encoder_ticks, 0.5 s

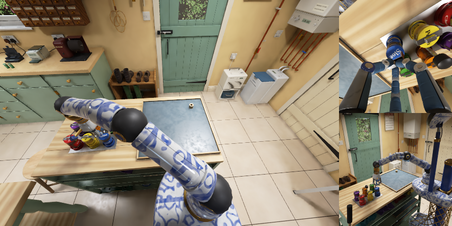R joints -56 51 6 56 -13 71 32, 404 514 155, 14 -3 -99, 84 54 10, 9, tips 0 -14 146, 8 5 144, -12 7 146. Torso joints 583. Base. Head -4 50. Camera 17 145 743, 64 -5 -77, -8 -100 0
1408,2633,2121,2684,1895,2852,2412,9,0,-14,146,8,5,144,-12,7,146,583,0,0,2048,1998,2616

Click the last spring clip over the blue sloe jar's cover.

1405,2677,2124,2611,1904,2894,2412,0,0,-11,145,9,5,145,-9,3,144,583,0,0,2048,1998,2616
